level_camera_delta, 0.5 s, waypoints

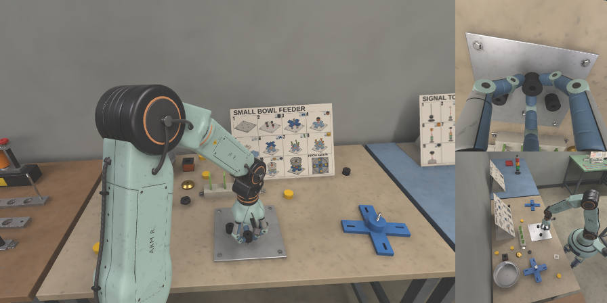R 32 666 554, 0 100 0, -94 0 33, 23, tips 0 -19 146, 18 11 146, -16 9 146. Base. Camera 718, -3 54 84, 100 5 0

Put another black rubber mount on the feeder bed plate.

R502507501499500499486t500517492i477487486m522486486
